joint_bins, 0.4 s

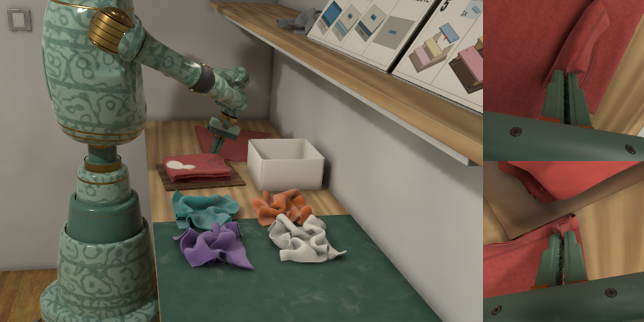R joints 67 -10 -102 43 -116 93 -65, 399 51 35, -34 -2 -94, -94 -3 34, 4. L joints 45 26 -25 52 86 -134 -37, 470 371 55, -34 -1 -94, -94 -2 34, 3. Torso joints 381. Base. Camera 131 -1794 693, 19 92 -35, 98 -18 5

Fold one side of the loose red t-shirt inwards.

124 123 127 116 130 128 120 13 133 121 122 100 111 152 105 0 128 128 128 128
